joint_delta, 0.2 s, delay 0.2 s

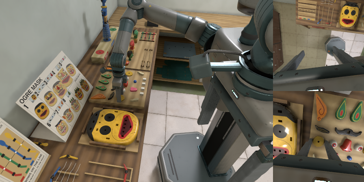R joints 106 33 -126 109 -86 60 -94, 563 -182 18, -1 0 -100, -25 -97 0, 57. L joints 6 130 20 107 137 -99 27, 377 435 468, 0 0 -100, 0 -100 0, 128. Torso joints 671. Base. Camera 564 604 795, -9 -73 -68, -99 11 2

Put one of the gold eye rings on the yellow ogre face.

R496500499501492496505500 B500500500
